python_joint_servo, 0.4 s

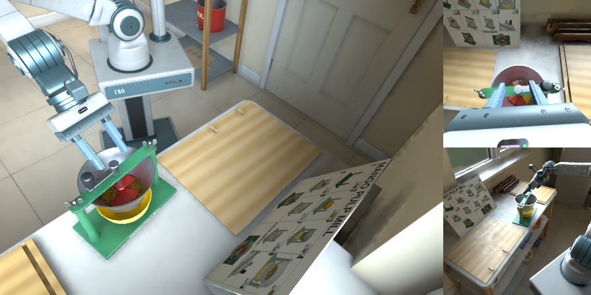R joints 78 60 89 103 126 -46 -10, 616 -131 238, 52 32 -79, 52 -86 -1, 51. Torso joints 480. Base. Camera 1032 -101 724, -57 32 -76, 39 92 9
arm.servo_j([1.353, 1.041, 1.557, 1.805, 2.203, -0.797, -0.180])
arm.gripper.move(0.051)
torso.move(0.480)
base.move(0.000, 0.000, 0.000)

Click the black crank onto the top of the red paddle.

arm.servo_j([1.430, 1.029, 1.711, 1.812, 2.263, -0.770, -0.179])
arm.gripper.move(0.080)
